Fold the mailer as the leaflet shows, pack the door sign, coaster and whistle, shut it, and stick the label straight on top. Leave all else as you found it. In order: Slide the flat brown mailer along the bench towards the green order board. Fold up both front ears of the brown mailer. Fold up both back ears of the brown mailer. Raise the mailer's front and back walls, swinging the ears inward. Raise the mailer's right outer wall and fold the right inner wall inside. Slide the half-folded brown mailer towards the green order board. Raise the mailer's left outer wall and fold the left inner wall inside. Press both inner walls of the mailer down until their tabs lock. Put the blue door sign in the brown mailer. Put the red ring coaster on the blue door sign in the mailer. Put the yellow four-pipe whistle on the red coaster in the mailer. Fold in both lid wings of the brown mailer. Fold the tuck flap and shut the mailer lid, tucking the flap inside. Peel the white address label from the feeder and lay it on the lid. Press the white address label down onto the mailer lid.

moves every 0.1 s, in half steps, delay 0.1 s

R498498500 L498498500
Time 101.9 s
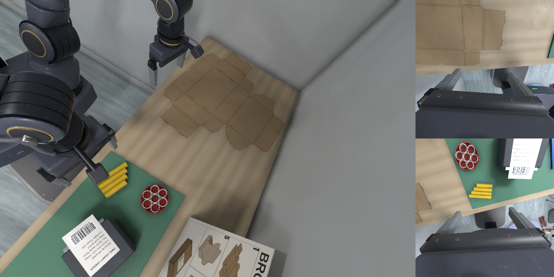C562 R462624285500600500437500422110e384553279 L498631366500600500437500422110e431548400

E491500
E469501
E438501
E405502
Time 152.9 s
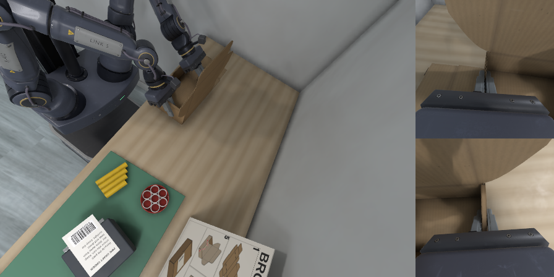C562 R507664350544586475450500413010e408587356 L539661393569561462452500412002e455589469

R496502493
R498512496501500501500
R499524499501502501500
R499536499
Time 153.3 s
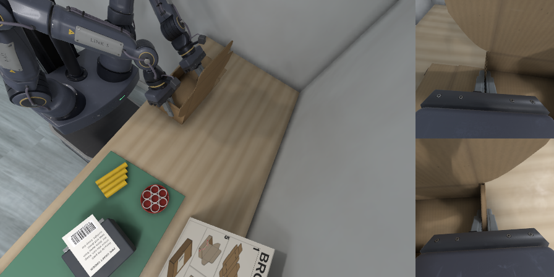C562 R507664349544586473449500414009e408587356 L539661393569561462452500412002e455589469

R499546499
R499550499
R499552499
R499548499503496503500
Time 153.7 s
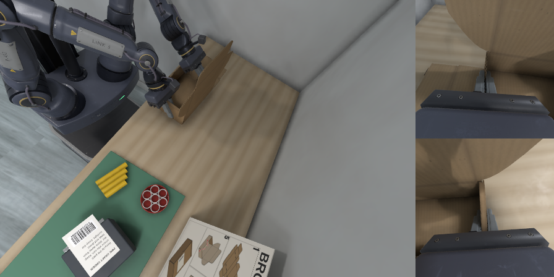C562 R507666349544586473448500415009e409587357 L539661393569561462452500412002e456588469

R500540497
R500518497
R500502497
R503500497
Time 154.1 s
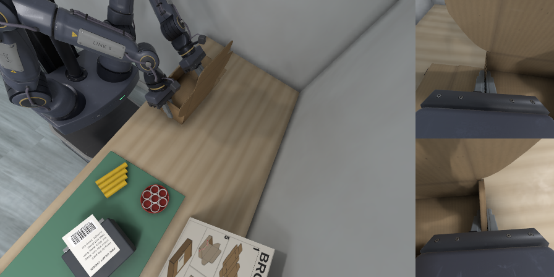C562 R506667350542587474448500415009e410587357 L539662393569561462452500412002e455589469

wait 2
R503500497498496496497 L504506507498498496528
L503502506
L503498506
L502486507
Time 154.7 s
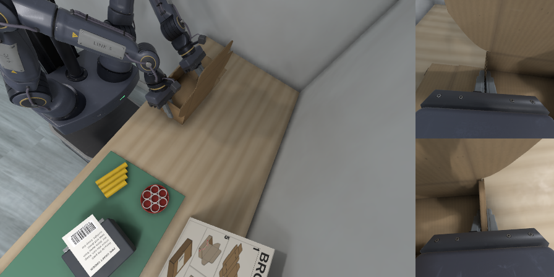C562 R507667350542587475448500415009e410587356 L539662393569562463453500412002e455589469

R500500497 L495450512
L486414515499500499506
L483416512503500508500
R497502494 L486442503509502519500
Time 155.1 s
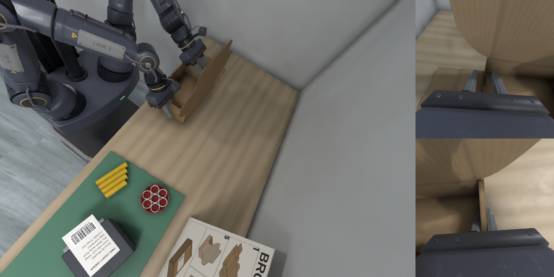C562 R507667349543587475449500414009e409587356 L538652395570561463453500412032e450590475

R486502474 L491470495512504528500
R473502450 L495488490514506532504
R467502439 L497500489514504535500
R467502439 L497504492515504533500
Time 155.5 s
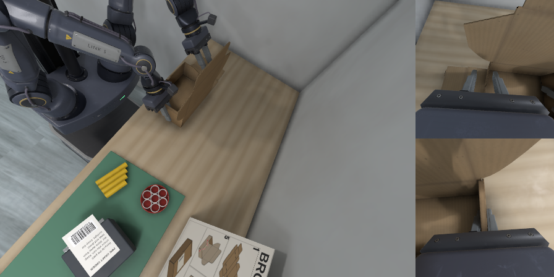C562 R504667344543587475449500414009e406586353 L536644395556576467451498413036e452590473

R465502438500498500500 L496508493515504533500
R465502438 L496514493514504532505
R468500437 L493522493514504532500
R468500440 L491532495514504532500
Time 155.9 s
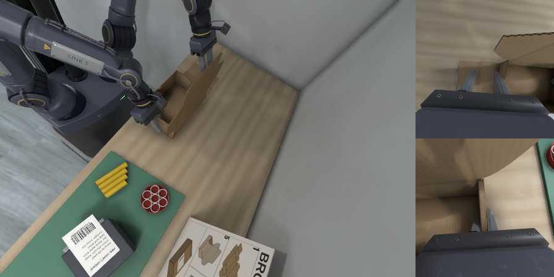C562 R497667331543587475450500414009e400586347 L535646393533591475449495414041e460588463

R465500440 L490544496515504533500
R467500442 L489554498515504533504
R473500447 L489558498514502532500
R479500461 L489552498512502528500
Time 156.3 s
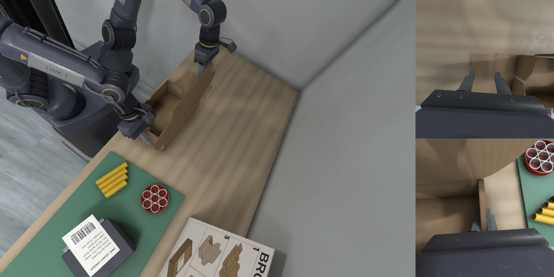C562 R490667318543587475450500414009e393586341 L533655392508599485448491415045e470589452

R487500479 L490530499506502517500
hold
L499500501500500500500
hold
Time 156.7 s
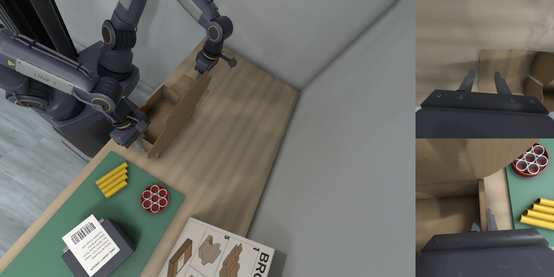C562 R487667313543587475450500414009e391586340 L532662392494599491448489415045e475590446

L499504501
L493522502500498500500
L487540502
L489534500500498500500
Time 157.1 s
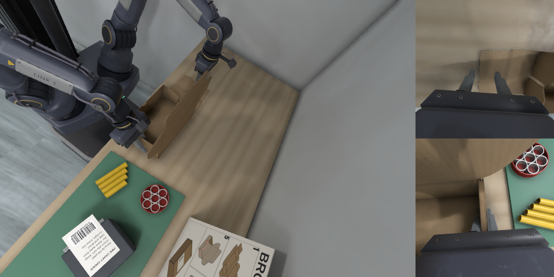C562 R487667313543587475450500414009e391586340 L531666392494599491449489415045e475590446

L493516496
L491506486
L487502479
L488494481
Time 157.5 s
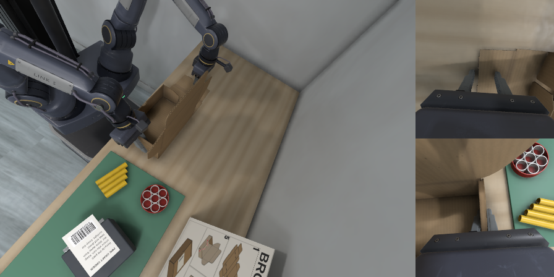C562 R487667313543587475450500414009e391586340 L530669392495599491450490414046e476590446

L494484489
L491464489
L488446483
L481440471
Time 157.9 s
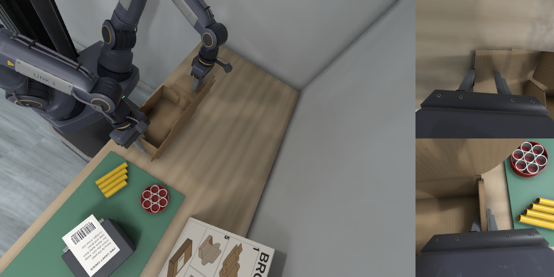C562 R487667313542587476449500414009e391586340 L529666389495600492450490414046e475590445

L474442457
L467456445
L464476445497500500484
L477514478
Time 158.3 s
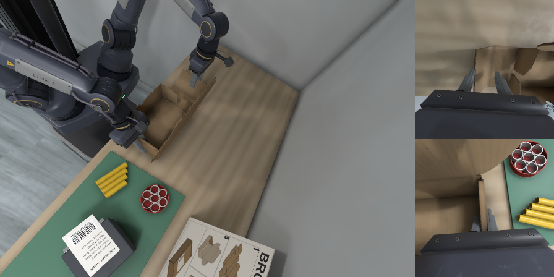C562 R487667312542587476449500414008e391586340 L524653381495600492450491414046e473589442

L491548519497502503469
R504500504498498496500 L488560527496502507500
L486550515492500506467
L489516506
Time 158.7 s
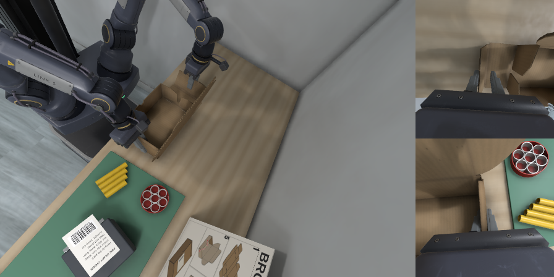C562 R487667313542587476450500413008e391586339 L522660382494599491450489414018e473589445

hold
hold
hold
hold
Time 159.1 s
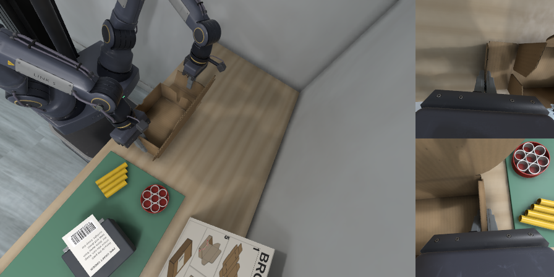C562 R487667313543587476451500413008e391586339 L521662383493599488450486414002e472589446

L499490501504498498500
L497478500506496497500
L494466495510498495500
L491458489512500492500
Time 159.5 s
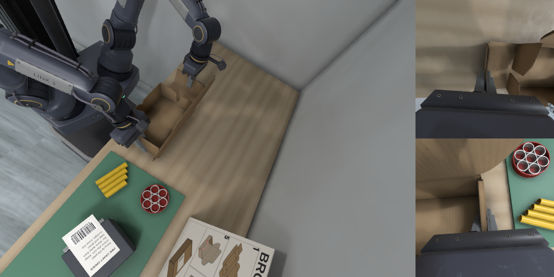C562 R487666313543587476451501413008e391586339 L520659382494599490451488413002e472589446

L488450481515500492500
L482450472515500492500
L478454465515500492500
L474460460514500491500
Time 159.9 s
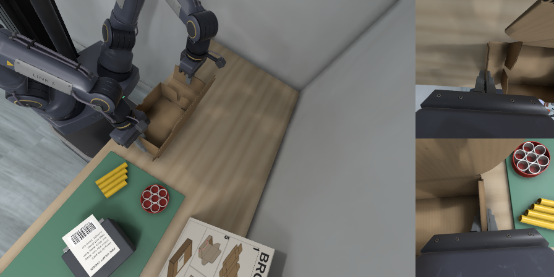C562 R487666313543587477451501413008e390586339 L518649378501600502451502413002e472589441

L473468456512500492500
L474478457511500494500
L476486461511500494500
L479490467508500494538
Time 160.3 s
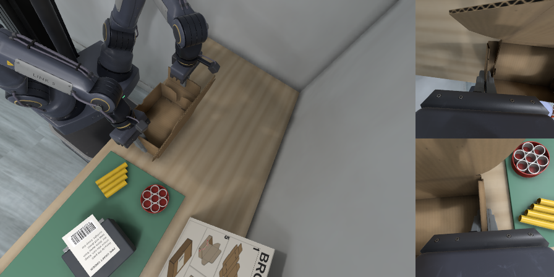C562 R487666313543587476450501413008e390586339 L513643368507599512451514414002e471589431

L488492481
L499492499499500501500
L517482532486498509500
L533474564474498514520
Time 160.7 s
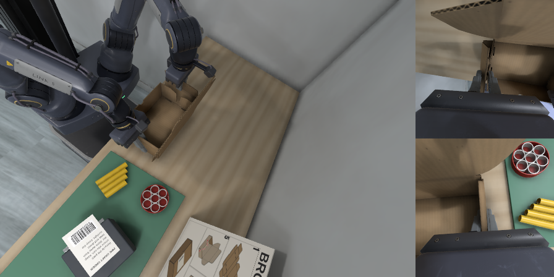C562 R487666313543587476450501413008e390586339 L512640367506599512452513414029e471590429

L543478581469500515500
L544486582472500515483
L547498582475500515500
L547510579476500514475
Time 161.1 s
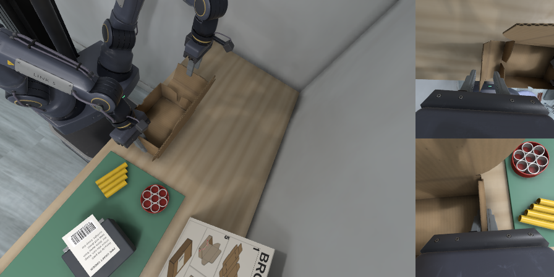C562 R487666313543587476450500413008e391586340 L522637385495599490452489413029e471589446

L545528572476500514500
L537546557476500514500
L522570526476500514500
L507588498478500512500
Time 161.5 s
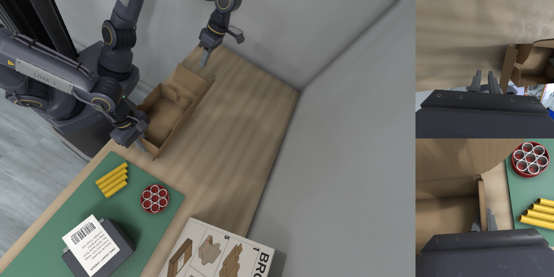C562 R487667313542587476450500413008e391586340 L530645397485596475453471417015e472589452

L492592479479500511500
L483578471482500508500
L488546481490498505500
hold
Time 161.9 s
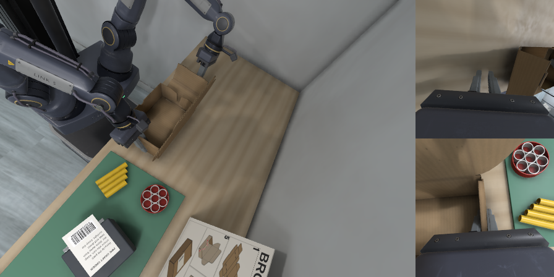C562 R487667313542587476450500413008e391586340 L528664392478589461457455422015e476591452

L499500499500500500500
hold
L497498497497500500513
L488498481492500503500
L480500463488502508527
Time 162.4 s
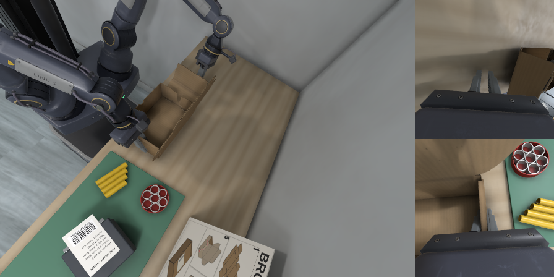C562 R487667313542587476450500413008e391586340 L528664392478589460457454422015e476591452

L476498453486502509500
L473490450485500508527
L473470456490500505500
L474456460
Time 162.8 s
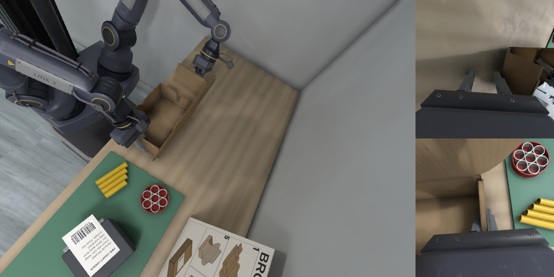C562 R487667313542587476450500413008e391586340 L524664382472583451459444428050e477592451

L471452452
L465454440
L459452429
L456456427
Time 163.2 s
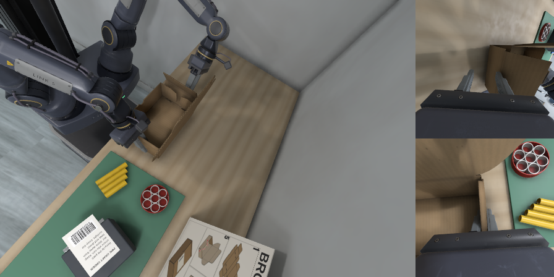C562 R487666313543587476450501413008e390586339 L518655371472582451460443428050e475591449

L465484446504500498500
L479514467508500494500
L488528486508500480500
L493530496509498467497
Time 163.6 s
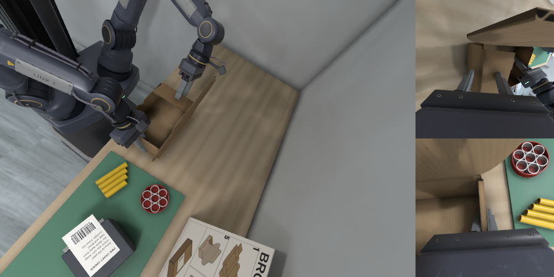C562 R487667313542587476450501414008e391586340 L511651360474584453459446427050e475590445

L496526502510498463500
L499528504511496461495
L499526504511494464500
L500524506513492463500
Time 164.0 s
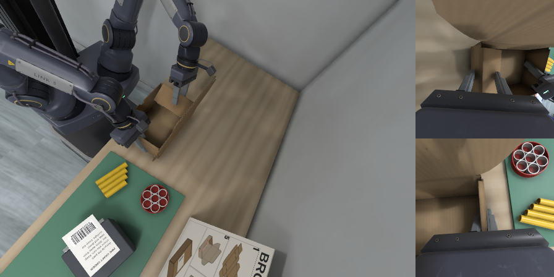C562 R487667313542587476450500413008e391586340 L510657359498591459448464422045e470588447

L502520504513492463500
L501516501511490464500
L501516501511488464500
L503512503510488466462
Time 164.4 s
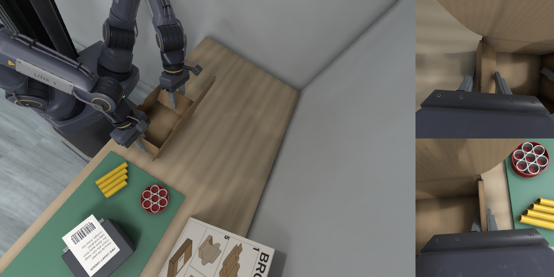C562 R487667313542587476450500413008e391586340 L510661359525591468447486417045e465587447

L508506512506492476500
L511500518504496487500
L509498517
hold
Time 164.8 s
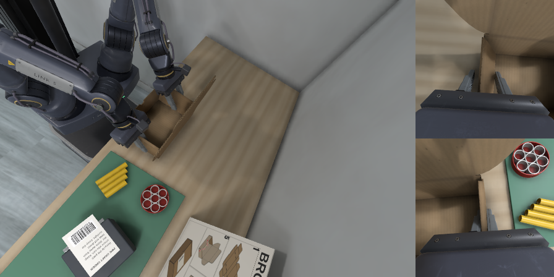C562 R488666314543587476450501413008e391586340 L511663361543586474450499413037e463586446

hold
hold
L499498501
hold
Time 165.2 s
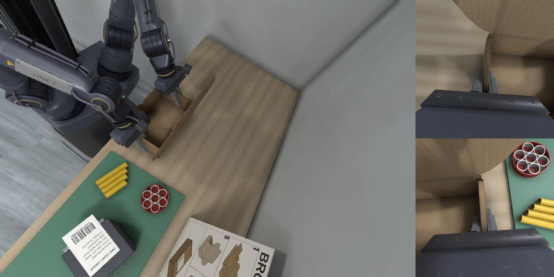C562 R488666313543587476450501413008e391586339 L512663362544586475450500413009e463586446

hold
hold
hold
hold
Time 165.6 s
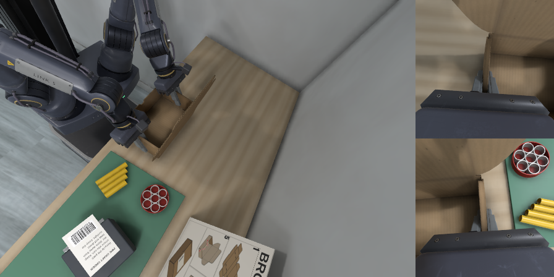C562 R488666313543587476450501413008e391586340 L512663362544586475450500413009e463586446

hold
L497500500
L497510500
L499522501
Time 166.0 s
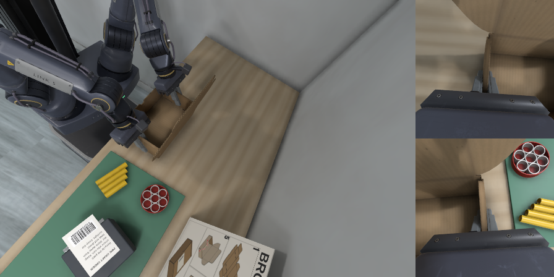C562 R487666313543587476450501413008e391586340 L512664362544586475450500413009e463586446

L499528501
L499538501
L499544501
L499546501
